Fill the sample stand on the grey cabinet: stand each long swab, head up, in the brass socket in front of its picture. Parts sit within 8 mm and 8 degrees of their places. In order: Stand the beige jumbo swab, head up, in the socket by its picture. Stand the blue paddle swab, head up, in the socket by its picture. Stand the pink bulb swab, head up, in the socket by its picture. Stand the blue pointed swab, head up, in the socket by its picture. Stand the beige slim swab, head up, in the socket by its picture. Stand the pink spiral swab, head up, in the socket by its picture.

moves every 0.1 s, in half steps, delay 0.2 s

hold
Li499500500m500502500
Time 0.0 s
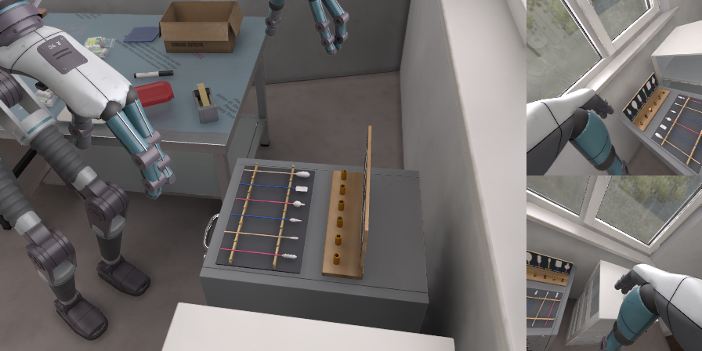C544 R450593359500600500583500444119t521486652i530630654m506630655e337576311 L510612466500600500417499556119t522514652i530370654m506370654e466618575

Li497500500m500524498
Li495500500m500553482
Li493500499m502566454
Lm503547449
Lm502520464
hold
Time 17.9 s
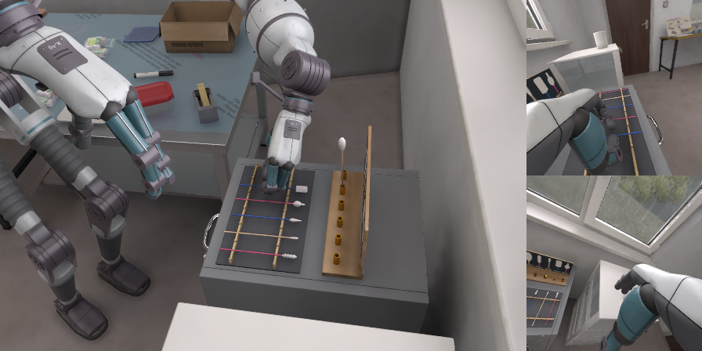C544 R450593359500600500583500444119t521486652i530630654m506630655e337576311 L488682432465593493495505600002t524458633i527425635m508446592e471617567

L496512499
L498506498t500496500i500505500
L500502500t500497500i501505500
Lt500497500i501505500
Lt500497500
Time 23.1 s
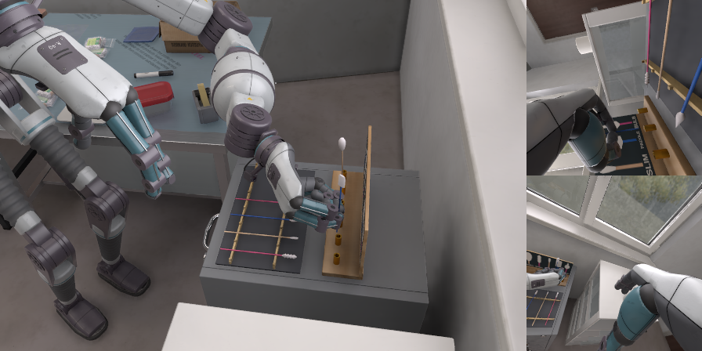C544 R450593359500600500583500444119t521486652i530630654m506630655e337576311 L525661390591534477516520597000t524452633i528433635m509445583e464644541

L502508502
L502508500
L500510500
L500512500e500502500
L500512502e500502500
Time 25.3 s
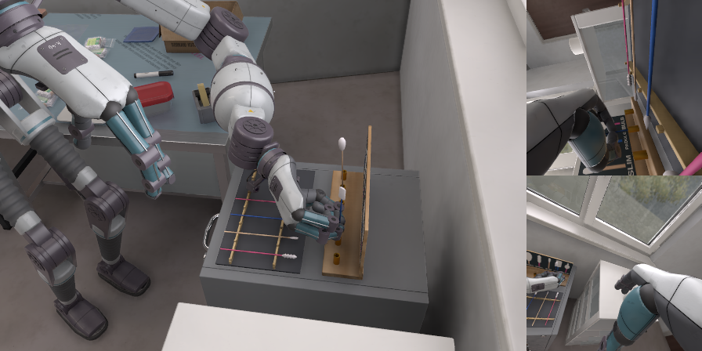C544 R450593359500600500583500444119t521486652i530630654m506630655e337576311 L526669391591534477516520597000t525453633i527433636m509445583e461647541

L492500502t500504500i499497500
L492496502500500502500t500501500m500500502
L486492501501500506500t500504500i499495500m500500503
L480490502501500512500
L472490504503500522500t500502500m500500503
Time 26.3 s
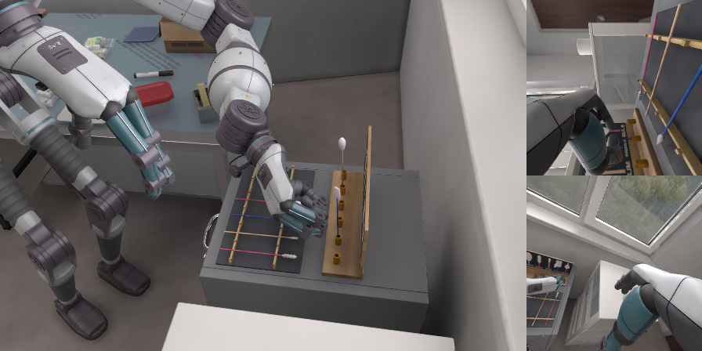C544 R450593359500600500583500444119t521486652i530630654m506630655e337576311 L517667392582553479512520597002t524459633i527426636m509445589e466640543

L457494528505502544500m500500502
L455496530507502543500m500500502
L456502536507502543500
L457502538505502542500
L461506539505502542500
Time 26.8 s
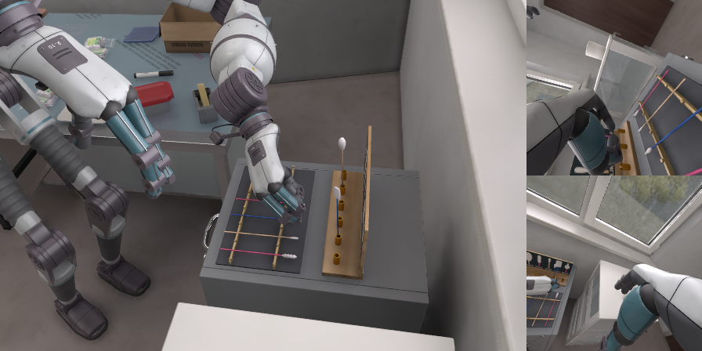C544 R450593359500600500583500444119t521486652i530630654m506630655e337576311 L505667399558579481507519598002t524459633i527426636m509445592e473627549

L461508539507502543500
L468510540507500543500
L471512537505500544500
L475518536505502544500
L481520535505502542500
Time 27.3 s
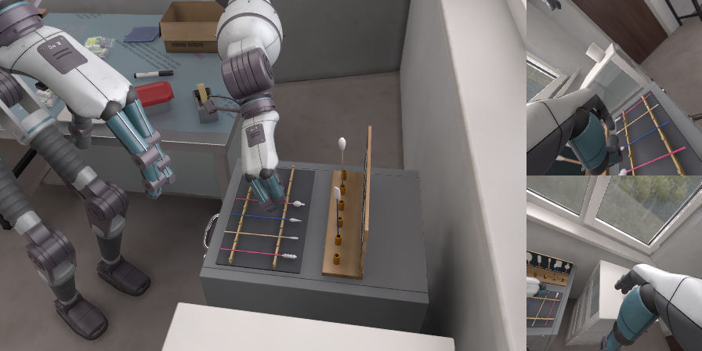C544 R450593359500600500583500444119t521486652i530630654m506630655e337576311 L494669409527595485502515599002t524459633i527426636m509445593e475619556

L489522533507502541500
L494524530507502541500
L501526522507502541500
L504526520507500541500e502506489
L505522513506500536500e501508487
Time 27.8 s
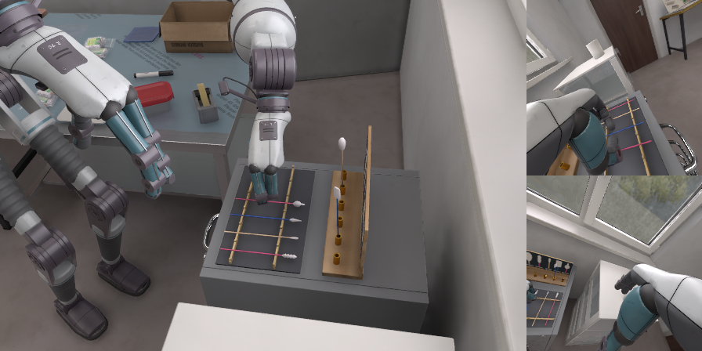C544 R450593359500600500583500444119t521486652i530630654m506630655e337576311 L488674417492599490499510599002t524459633i527426636m509445593e474616560

L504518509504500528500e499510488
L501514506502500518500e500510490
L501510504
L500504500501500504500
hold
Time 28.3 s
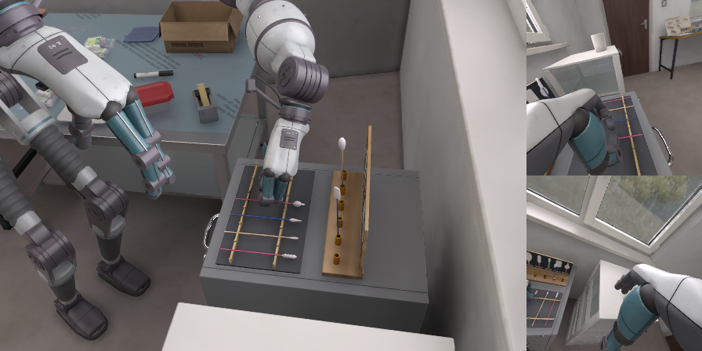C544 R450593359500600500583500444119t521486652i530630654m506630655e337576311 L487679421465594494497505600002t524459633i527426636m509445593e474618558

L502500500500500500500
L500500500
hold
L498504498
L495516497500502500500
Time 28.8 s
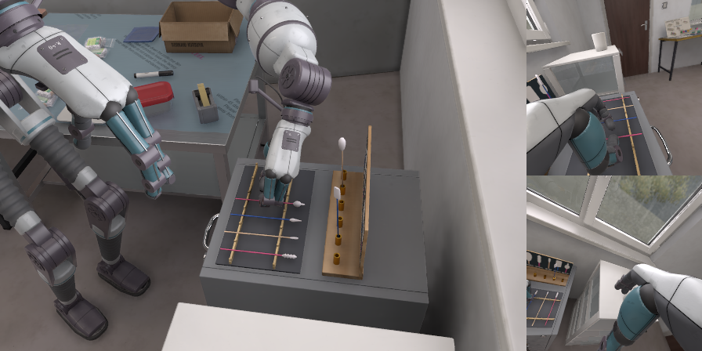C544 R450593359500600500583500444119t521486652i530630654m506630655e337576311 L487679421464593494497505600002t524459633i527426636m509445593e474619558

L493524497
L491526498500502498500
L493520497t500496500i501504500
L494516499t500495500i501506500
L496510501
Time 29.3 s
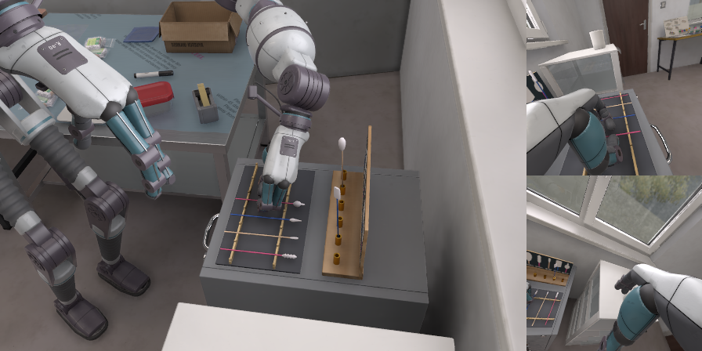C544 R450593359500600500583500444119t521486652i530630654m506630655e337576311 L486683421464593494498505600002t524459633i527426636m509445593e474620557

Lt500496500i501506500
Lt500497500i500504500
Lt500497500
Lt500500499i500502498m500500499
Lt501499498i501503497m500500496
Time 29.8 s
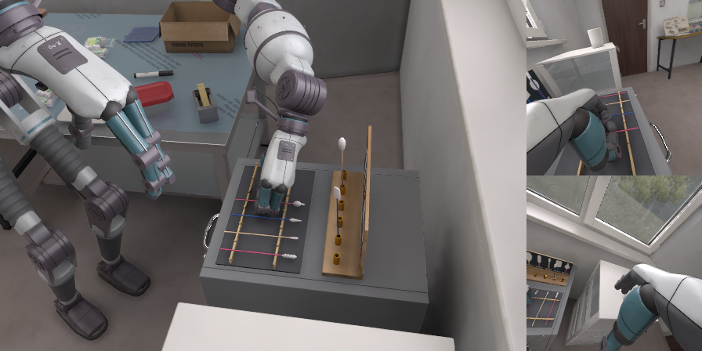C544 R450593359500600500583500444119t521486652i530630654m506630655e337576311 L485685420465593494498506600000t524453633i528433636m509445593e473622557

L500498500t500499498
L500492500t500497499i500503499m500500496
L500480500500500498500m500500496
L500470500500498490500
L500464500500498482500m500500496
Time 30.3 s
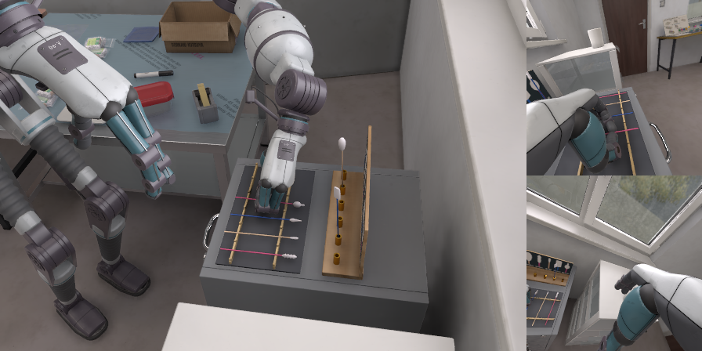C544 R450593359500600500583500444119t521486652i530630654m506630655e337576311 L485685420465593494498506600000t524453633i528434635m509445589e473621557

L498460500498498472500
L498460500497496468500
L496466501497496468500
L498478498497498476500
L500490500
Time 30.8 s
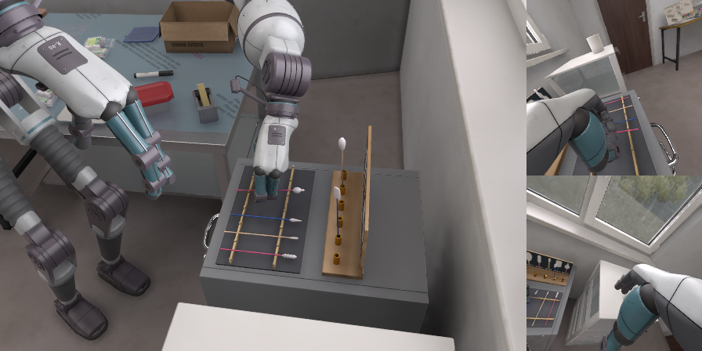C544 R450593359500600500583500444119t521486652i530630654m506630655e337576311 L486676421482598493497507600000t524453633i528434635m509445584e474616561

hold
L500500500500500500500
hold
hold
L503496493499500496500
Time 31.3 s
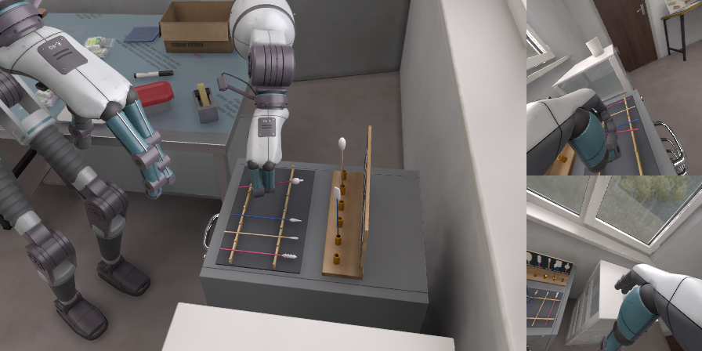C544 R450593359500600500583500444119t521486652i530630654m506630655e337576311 L486674420492599491497509600000t524453633i528434635m509445584e474614563

L505492487500500490500e507494492
L511488477500498480500
L516482468498496470500
L520478459496496464500
L526474451496496460500
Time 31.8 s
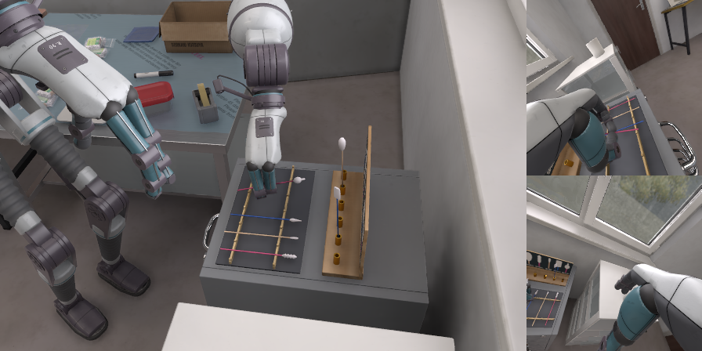C544 R450593359500600500583500444119t521486652i530630654m506630655e337576311 L488672417502600491497509600000t524453633i528434635m509445584e475614562

L531474444498496460500
L534474440498494460500
L538476437497494458500
L540480436497496458500
L542486436497496458500e501530438
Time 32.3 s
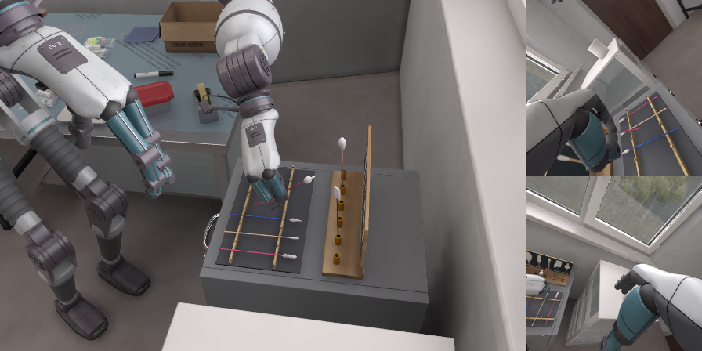C544 R450593359500600500583500444119t521486652i530630654m506630655e337576311 L497665404535593489497513599000t524453633i528434635m509445584e477618552

L544490437495496458500e497530439
L545496441495496458500e494534442
L544500448497494458500e489538447
L541504454497494458500
L541504461497496456500
